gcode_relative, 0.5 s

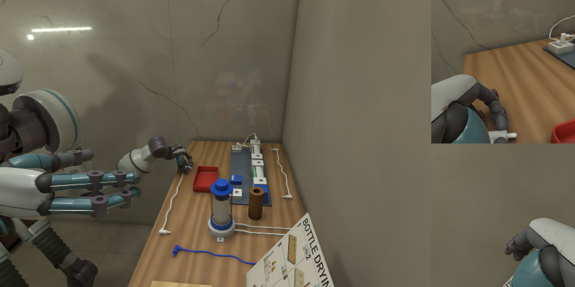R 686 -141 511, 32 93 -21, 95 -32 1, 119, tips 21 -14 152, 30 130 154, 6 130 155. L 412 634 -1, 40 12 -91, 28 -96 0, 0, tips 24 -45 133, 33 -72 134, 9 -54 81. Base. Camera 984 -397 724, -33 84 -44, 93 37 -1

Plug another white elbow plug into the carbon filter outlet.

T2 G91 G1 X3.0 Y6.5 Z38.3 A0.6 B1.3 C-1.7 S0.4
T2 M100 (thumb) -0.3 1.0 0.3
T2 M100 (index) 0.1 -0.1 0.9
T2 M100 (middle) 0.0 -2.0 -1.3
